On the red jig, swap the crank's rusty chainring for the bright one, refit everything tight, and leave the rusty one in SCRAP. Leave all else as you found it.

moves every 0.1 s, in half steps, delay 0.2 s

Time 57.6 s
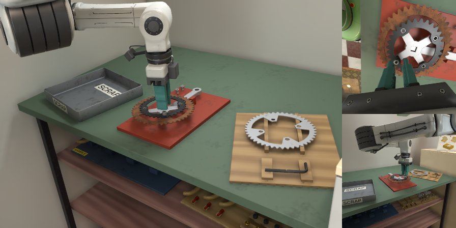C529 R486619484500600500528500596020e406555500

R500498500
hold
hold
R500500500
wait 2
R500512500
R499522498
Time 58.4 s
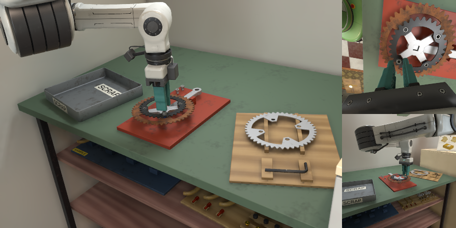C529 R486619483500600500529500596020e406555500

R499524498
R500518500
R500510500
hold
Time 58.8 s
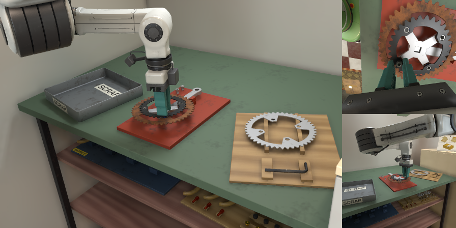C529 R486623483500600500529500596020e406558500

hold
R500500500500500500480
hold
hold
hold
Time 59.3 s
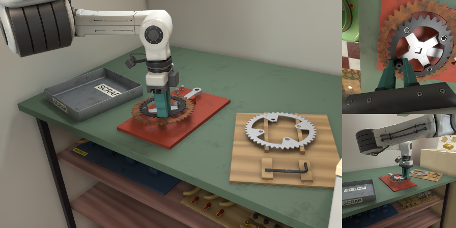C529 R486624483500600500529500596020e406558500

hold
hold
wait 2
R500498500500454500500
R500498500500416500510
